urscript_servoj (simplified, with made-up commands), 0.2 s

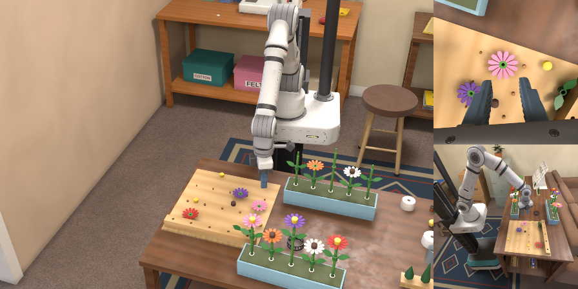R joints 5 29 107 1 44 -110, 567 -44 139, -1 1 -100, 97 25 -1, 31. Torso joints 521. Base. Camera 1943 80 1279, -80 -16 -58, -18 98 -3
servoj([0.0908, 0.5056, 1.8691, 0.0135, 0.7763, -1.9263])
rq_move(184)
set_torso([0.521])
set_base([0.000, 0.000, 0.0000])

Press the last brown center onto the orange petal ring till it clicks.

servoj([0.1887, 0.5408, 1.8760, 0.0048, 0.7285, -2.1227])
set_base([0.000, 0.000, -0.0004])
